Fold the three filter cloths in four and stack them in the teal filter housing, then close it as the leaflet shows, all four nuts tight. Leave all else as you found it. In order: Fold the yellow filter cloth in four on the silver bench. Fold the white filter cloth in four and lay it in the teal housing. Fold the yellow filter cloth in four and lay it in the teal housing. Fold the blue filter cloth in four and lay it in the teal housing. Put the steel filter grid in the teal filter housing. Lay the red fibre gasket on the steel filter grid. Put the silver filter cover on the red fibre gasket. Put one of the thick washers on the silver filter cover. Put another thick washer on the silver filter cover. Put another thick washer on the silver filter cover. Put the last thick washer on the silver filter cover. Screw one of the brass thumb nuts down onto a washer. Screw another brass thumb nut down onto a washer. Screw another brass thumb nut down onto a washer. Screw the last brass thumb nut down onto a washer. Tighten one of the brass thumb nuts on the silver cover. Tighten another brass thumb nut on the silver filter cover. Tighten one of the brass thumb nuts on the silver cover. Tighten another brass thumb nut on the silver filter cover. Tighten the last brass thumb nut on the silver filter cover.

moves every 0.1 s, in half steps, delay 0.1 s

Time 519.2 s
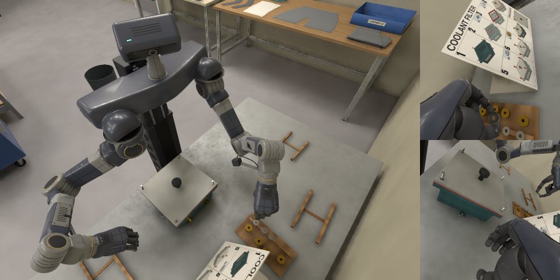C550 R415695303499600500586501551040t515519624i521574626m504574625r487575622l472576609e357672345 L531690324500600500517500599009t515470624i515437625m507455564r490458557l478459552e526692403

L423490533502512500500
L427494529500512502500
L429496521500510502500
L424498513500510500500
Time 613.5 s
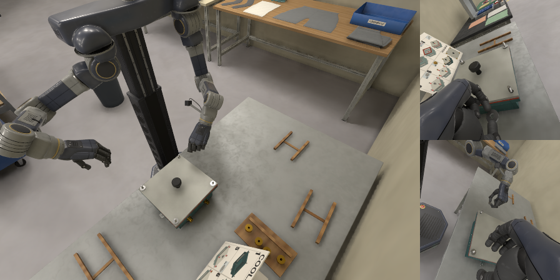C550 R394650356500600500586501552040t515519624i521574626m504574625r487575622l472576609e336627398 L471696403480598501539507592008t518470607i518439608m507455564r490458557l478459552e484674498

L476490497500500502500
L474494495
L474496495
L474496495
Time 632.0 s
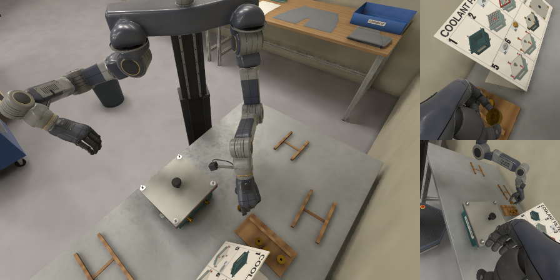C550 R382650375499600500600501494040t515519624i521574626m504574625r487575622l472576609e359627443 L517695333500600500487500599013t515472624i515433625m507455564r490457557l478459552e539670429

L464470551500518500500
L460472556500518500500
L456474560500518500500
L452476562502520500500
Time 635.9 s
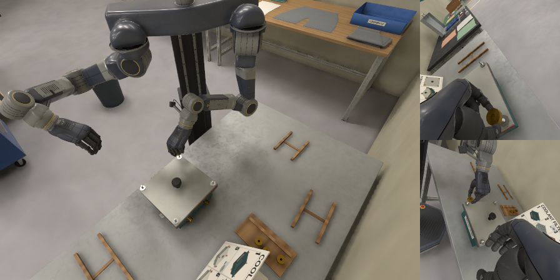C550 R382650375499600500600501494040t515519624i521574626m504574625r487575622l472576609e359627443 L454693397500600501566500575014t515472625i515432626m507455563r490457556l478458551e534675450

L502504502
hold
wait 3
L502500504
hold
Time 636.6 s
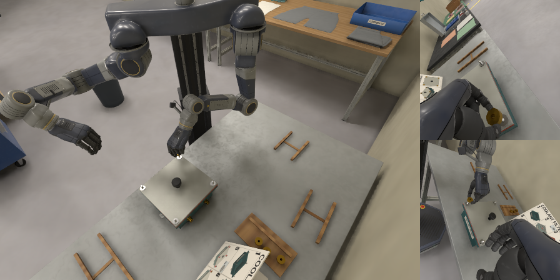C550 R382650375499600500600501494040t515519624i521574626m504574625r487575622l472576609e359627443 L455694397500600500566500575014t515472625i515432626m507455563r490457556l478458551e534675451

L502500502
hold
L502502502
hold
L502502502
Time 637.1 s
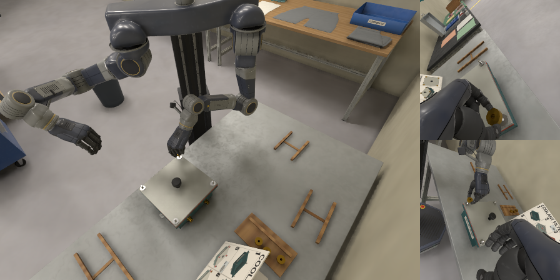C550 R382650375499600500600501494040t515519624i521574626m504574625r487575622l472576609e359627443 L455694397500600500566500575014t515472625i515432626m507455563r490457556l478458551e534675452

L502502502
L502502504
hold
Lt500491497i502510497
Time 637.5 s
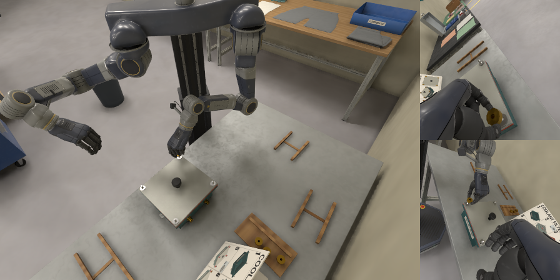C550 R382650375499600500600501494040t515519624i521574626m504574625r487575622l472576609e359627443 L455695397500600500566500575014t515472625i515432626m507455563r490457556l478458551e534675452

hold
hold
hold
L500500502
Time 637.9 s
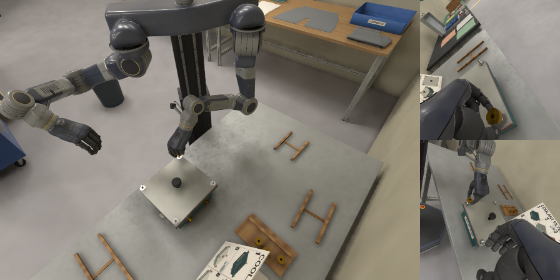C550 R382650375499600500600501494040t515519624i521574626m504574625r487575622l472576609e359627443 L455695397500600500566500575013t515472624i515432625m507455563r490457556l478458551e534675452

hold
L502502502
hold
hold
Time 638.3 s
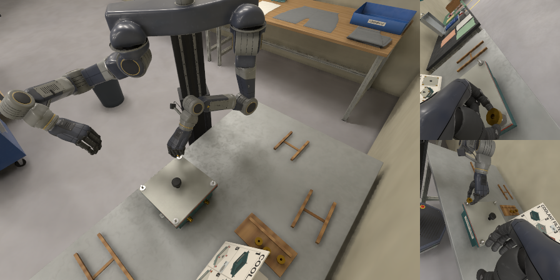C550 R382650375499600500600501494040t515519624i521574626m504574625r487575622l472576609e359627443 L454695397500600500566500575014t514472624i515433625m507455563r490457556l478458551e534675452

L502500504
hold
L502500502
L502502502
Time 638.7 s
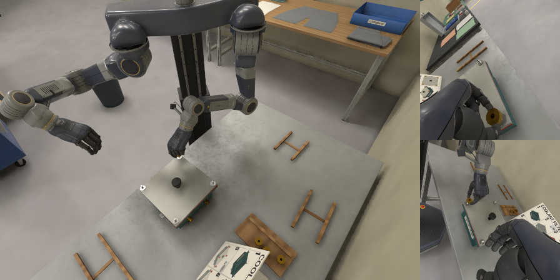C550 R382650375499600500600501494040t515519624i521574626m504574625r487575622l472576609e359627443 L455695397500600500566500575014t514472624i515433625m507455563r490457556l478458551e535675453

hold
hold
hold
L502500502
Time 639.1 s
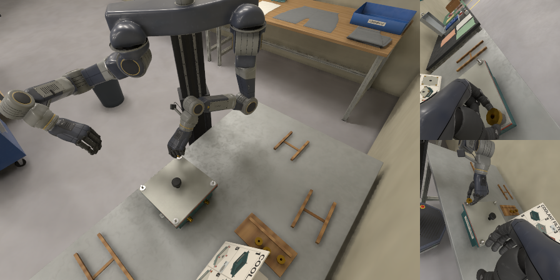C550 R382650375499600500600501494040t515519624i521574626m504574625r487575622l472576609e359627443 L455696397500600500566500575014t514472624i515433625m507455563r490457556l478458551e535675453

Lt502491498i501509498
hold
hold
hold
L500500504
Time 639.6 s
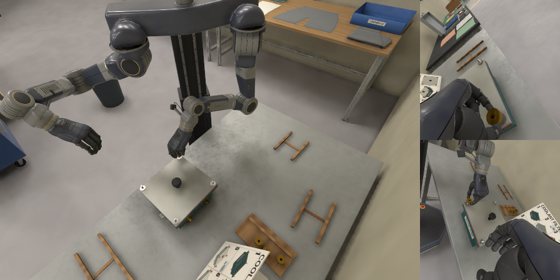C550 R382650375499600500600501494040t515519624i521574626m504574625r487575622l472576609e359627443 L455696397500600500566500575014t515472624i515433625m507455563r490457556l478458551e535675453

L500502504
L502502502
L502502502
L502502502
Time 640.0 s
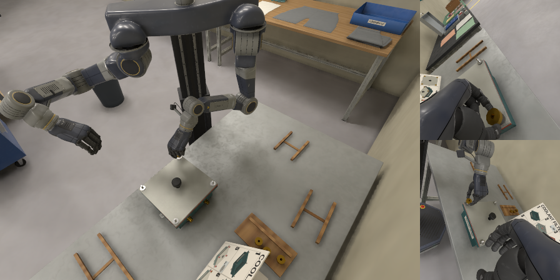C550 R382650375499600500600501494040t515519624i521574626m504574625r487575622l472576609e359627443 L454696397500600500566500575014t515472624i515433625m507455563r490457556l478458551e535675453

L502502502
L502504502
hold
L502502504
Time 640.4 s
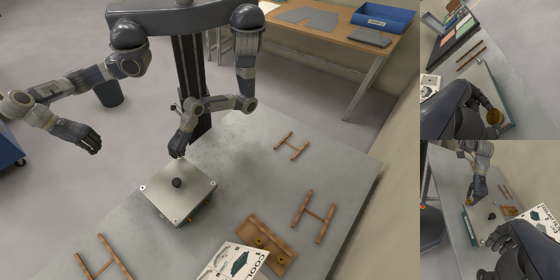C550 R382650375499600500600501494040t515519624i521574626m504574625r487575622l472576609e359627443 L454697397500600500566500575014t515472624i515433625m507455563r490457556l478458551e535675454

hold
L502500504
L502502504
hold
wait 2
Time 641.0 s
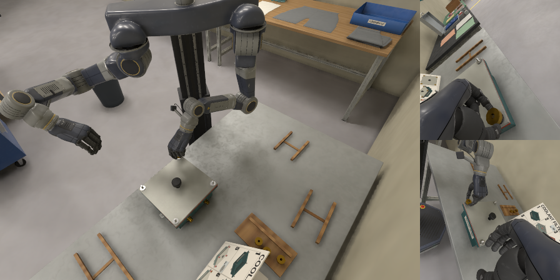C550 R382650375499600500600501494040t515519624i521574626m504574625r487575622l472576609e359627443 L455698397500600500566500575014t515472624i515432625m507455563r490457556l478458551e535675454

Lt501495499i501505499m500500501r500500501l500500501
Lt500504500i500496500m500500502r500501502
Lt500505500i500495500m500500503r500501503l500501502
Lt501504500i499497500m500500503l501501502
Lr500500502
Lt502501500m500500502l501500502
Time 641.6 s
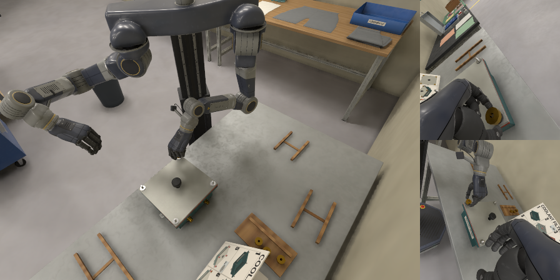C550 R382650375499600500600501494040t515519624i521574626m504574625r487575622l472576609e359627443 L455698398500600501566500575020t516476624i514428625m507455567r490458559l478459554e535675454

Lt501499500i500501500r500500501
Lt501495499i501505499r500500501l500500501
Lt500489498i501511498m500500501r500500501
Lt500486498i502514498
L502500502t497489498i502513498m500500501r500500501l500500501
Lt496489498m500500501
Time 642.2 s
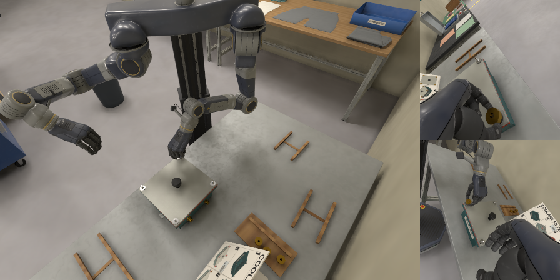C550 R382650375499600500600501494040t515519624i521574626m504574625r487575622l472576609e359627443 L455698397500600500566500575013t517471623i515432625m507455568r490458561l478459555e535675454

Lt496489497i504513497
Lt496488497i505513497
Lt495487497i505514496m500500501
Lt496486497i505514496
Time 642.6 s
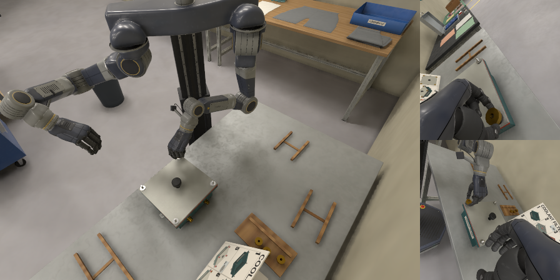C550 R382650376499600500600501494040t515519624i521574626m504574625r487575622l472576609e359627443 L454698397500600500566500575013t513471624i517432625m507455569r490458562l478459556e535675454

Lt497485498i504515496
Lt498485498
Lt500486499i499515497
Lt495499500i503503500
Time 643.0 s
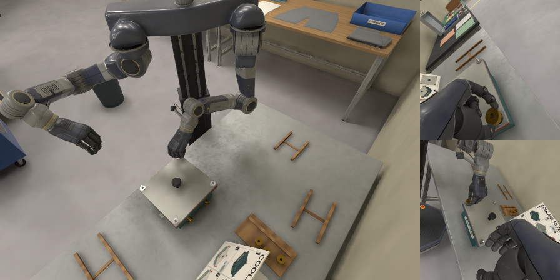C550 R382650376499600500600501494040t515519624i521574626m504574625r487575622l472576609e359627443 L454698397500600500566500575005t504466624i528436625m507455570r490458562l478459556e535675454

Lt494503500i504500500
Li504498500
Lt501507500i499495500r500500501
Lt510509500i491492500
